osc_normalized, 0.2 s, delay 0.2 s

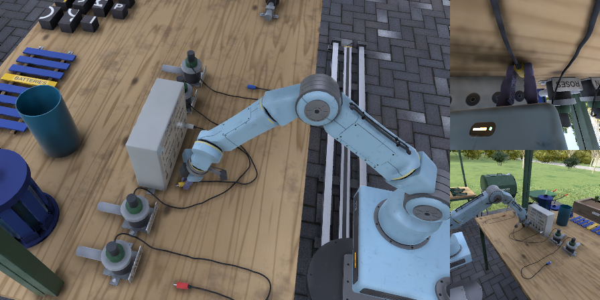R 725 24 16, 36 18 -92, -45 89 0, 14. Camera 502 574 1018, 11 -57 -81, -98 -22 2

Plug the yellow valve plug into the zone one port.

[0.000, 0.001, 0.026, 0.000, 0.003, -0.074, 1.00]
